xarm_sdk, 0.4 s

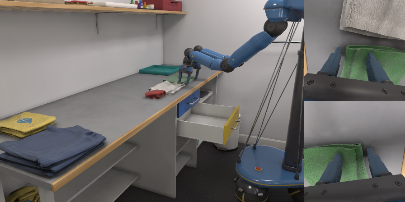R 684 -147 826, 18 0 -98, -98 -1 -18, 56. L 682 63 825, 18 0 -98, 98 1 18, 55. Base. Camera -27 1920 1273, 45 -85 -29, -89 -46 -2
right.set_servo_cartesian([684.2, -146.8, 825.6, -169.4, -0.1, -89.3])
right.set_gripper_position(504)
left.set_servo_cartesian([682.3, 63.1, 825.4, 169.7, -0.1, 90.6])
left.set_gripper_position(499)
base.move(0.0, 0.0, 0.0)

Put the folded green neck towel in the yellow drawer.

right.set_servo_cartesian([684.4, -147.0, 815.5, -169.4, -0.1, -89.3])
left.set_servo_cartesian([684.1, 63.1, 814.6, 169.7, -0.1, 90.6])
base.move(-0.1, -0.2, 0.0)
